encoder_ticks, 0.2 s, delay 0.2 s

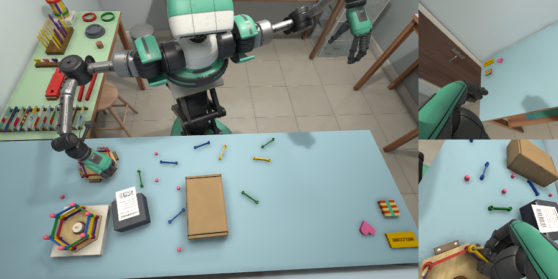R joints 111 114 -103 106 104 -77 -60, 312 -524 53, -18 -19 -97, 63 74 -26, 3, tips 17 32 125, 21 51 120, 4 49 120, -12 54 120, -27 68 110. L joints 109 94 -44 105 96 -106 13, 359 458 400, 1 0 -100, -100 0 -1, 96, tips 15 12 123, 21 -106 124, 4 -106 125, -13 -107 122, -28 -104 102. Torso joints 195. Base. Camera 790 -248 912, -44 19 -88, 37 93 1
3312,3347,872,3249,3233,1176,1366,3,17,32,125,21,51,120,4,49,120,-12,54,120,-27,68,110,3293,3117,1542,3242,3146,846,2193,96,15,12,123,21,-106,124,4,-106,125,-13,-107,122,-28,-104,102,195,0,0,2048

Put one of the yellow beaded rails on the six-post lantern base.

3316,3349,950,3255,3249,1099,1392,9,17,29,125,21,56,121,3,54,121,-12,59,120,-28,66,110,3293,3117,1542,3242,3146,846,2193,96,15,12,123,21,-106,124,4,-106,125,-13,-107,122,-28,-104,102,195,0,0,2048
